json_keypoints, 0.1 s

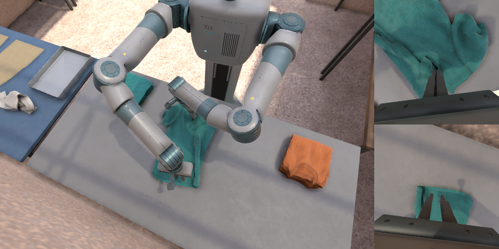R 692 -14 82, 10 7 -99, 12 -99 -6, 24. L 356 -60 37, -2 24 -97, -49 -85 -20, 3. Base. Camera 793 110 979, -37 -18 -91, -32 95 -6
{"right": {"points": [679.7, -22.3, 201.6, 689.0, 7.5, 83.7, 694.3, -35.7, 81.2]}, "left": {"points": [357.7, -88.4, 153.8, 350.1, -69.2, 35.0, 361.4, -49.9, 39.6]}, "base": [0.0, 0.0, 0.000]}

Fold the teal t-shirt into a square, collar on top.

{"right": {"points": [675.8, 4.9, 192.6, 684.1, 35.1, 74.7, 690.5, -8.0, 72.2]}, "left": {"points": [357.6, -88.4, 153.8, 350.8, -68.0, 35.3, 360.6, -51.1, 39.4]}, "base": [0.1, 0.1, 0.000]}
